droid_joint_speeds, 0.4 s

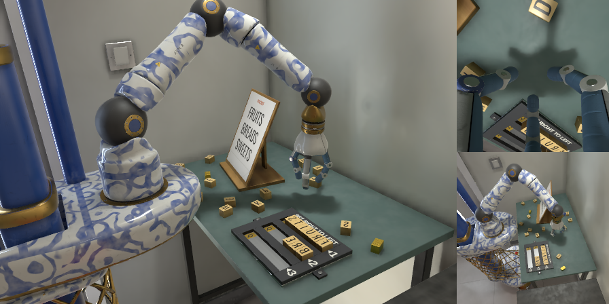R joints -19 49 -43 102 49 53 29, 519 -77 66, -1 11 -99, 21 -97 -11, 44, tips 0 -30 147, 26 15 146, -26 15 147. Torso joints 530. Base. Camera -68 -804 523, 40 84 -36, 89 -46 -8

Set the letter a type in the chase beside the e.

[0.11, 0.07, 0.35, -0.42, -0.27, 0.04, -0.97, 0.69, 0.000, 0.000, 0.000, 0.000, 0.000, 0.000, 0.000, 0.000, 0.000, -0.001, 0.000, 0.000, 0.000]
